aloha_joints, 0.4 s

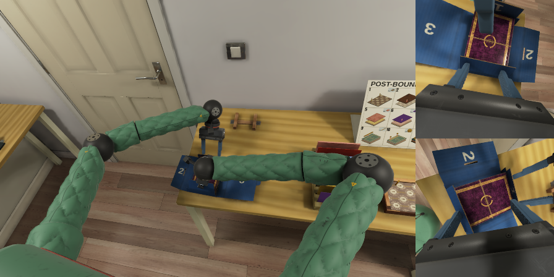R joints 87 28 -108 120 -130 63 16, 659 67 95, 38 26 -89, 93 -9 37, 110. L joints 74 26 -88 77 -76 103 -126, 782 81 68, -56 -1 -83, -2 100 0, 66. Torso joints 694. Base. Camera 147 -259 1098, 54 29 -79, 28 -95 -16
[1.292, 0.455, -1.534, 1.344, -1.326, 1.789, -2.201, 0.60, 1.512, 0.495, -1.879, 2.090, -2.260, 1.093, 0.278, 1.00, 0.694, 0.000, 0.000, 0.000]

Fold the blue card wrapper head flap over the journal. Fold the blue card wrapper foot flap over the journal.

[1.265, 0.449, -1.534, 1.327, -1.282, 1.820, -2.204, 0.60, 1.487, 0.512, -1.868, 1.936, -1.896, 0.877, -0.098, 1.00, 0.694, 0.000, 0.000, -0.001]
